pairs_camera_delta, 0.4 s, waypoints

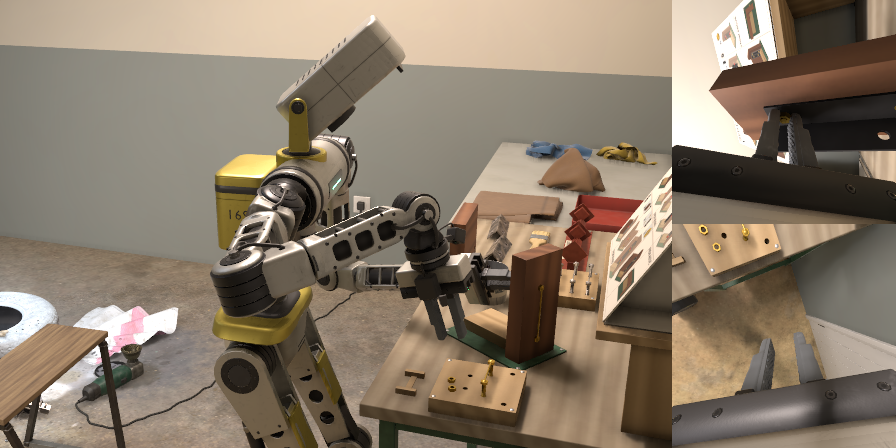R 187 173 1348, 30 92 25, 85 -14 -51, 24. L 376 116 1719, 83 -1 -56, 38 75 54, 12. Base. Camera 1667, 0 -94 -33

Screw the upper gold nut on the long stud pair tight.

R: position x=+0 y=+0 z=+0 | L: position x=+0 y=-1 z=-2 rotation rx=-12.1 ry=-6.1 rz=+16.1 grip=+15
